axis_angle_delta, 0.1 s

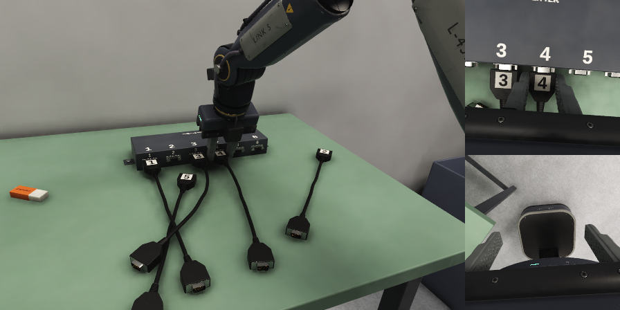R 445 6 222, 0 0 -100, 0 -100 0, 110. L 408 671 29, 27 26 -93, 70 -71 1, 33. Camera -191 400 346, 83 34 -44, 40 -92 5

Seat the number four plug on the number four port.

right position: 0.0 0.0 0.0; rotation: 0.73 -0.68 0.03 0.1
left position: -0.1 -0.1 0.1; rotation: -0.80 0.51 -0.31 0.2; gripper: 4.8
